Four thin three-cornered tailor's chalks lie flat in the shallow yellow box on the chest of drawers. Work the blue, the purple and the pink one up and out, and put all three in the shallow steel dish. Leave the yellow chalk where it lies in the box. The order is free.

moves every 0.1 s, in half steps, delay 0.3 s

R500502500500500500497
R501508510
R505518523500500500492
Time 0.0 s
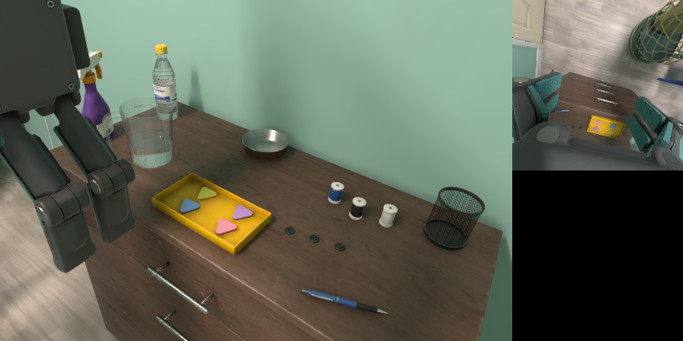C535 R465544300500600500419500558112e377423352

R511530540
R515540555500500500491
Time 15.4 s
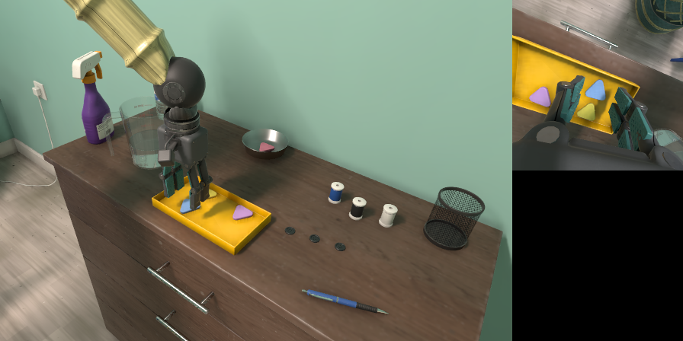C535 R471616397500600500414500551054e385474391

R499534496
R499528499
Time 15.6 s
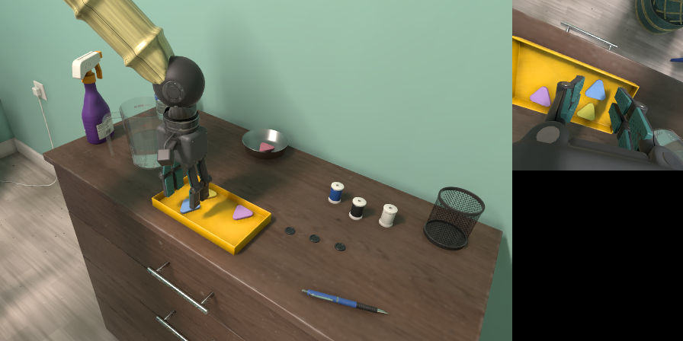C535 R470617397500600500414500551054e386475391

R500520500
R500512500e507504499
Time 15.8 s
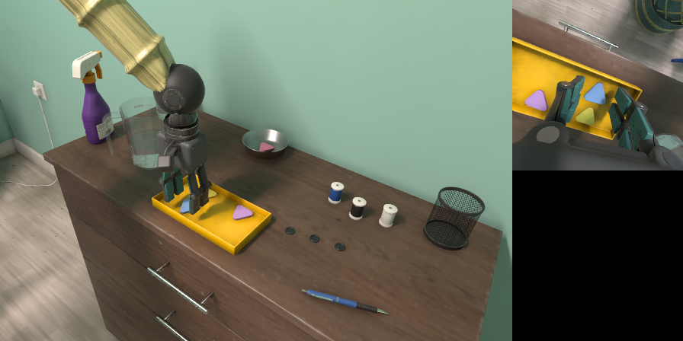C535 R470620396500600500414500550054e387477391

R500506500e504500499
Re501500499
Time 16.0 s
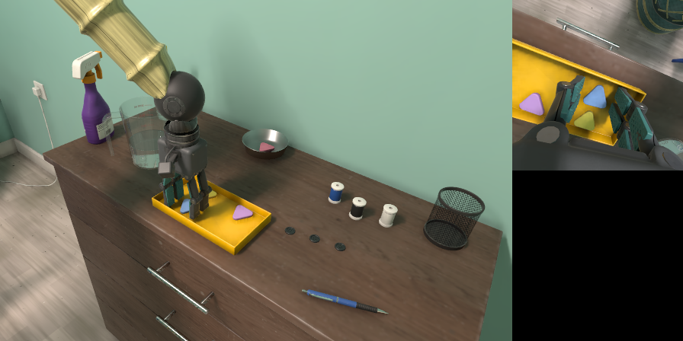C535 R470622396500600500414500550054e387478392

hold
R499502499500500500484
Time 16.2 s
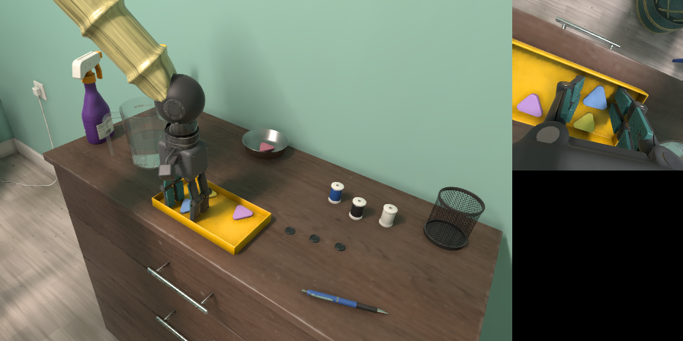C535 R470623396500600500414500550054e388478392

hold
hold
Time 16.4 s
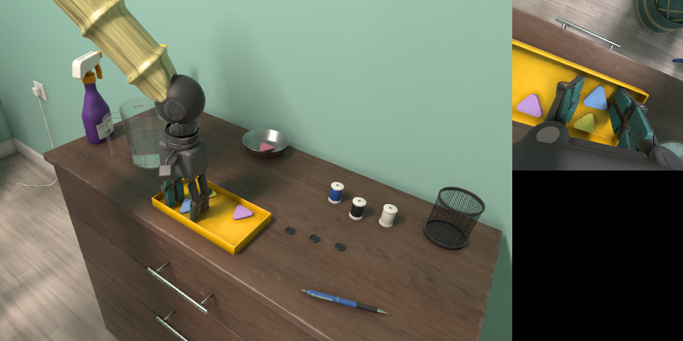C535 R470623396500600500414500551054e388479391

hold
R499500501
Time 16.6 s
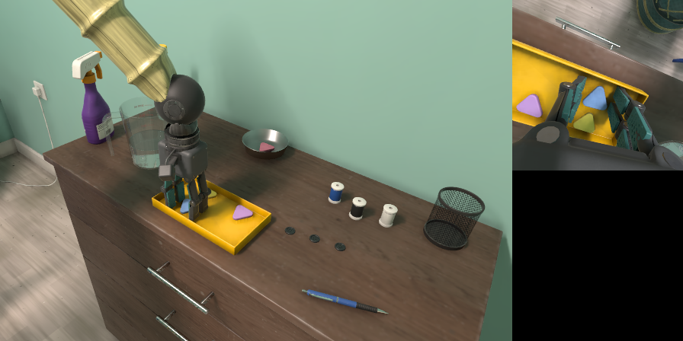C535 R470623396500600500414500550043e388478391

R499490501
R500476500
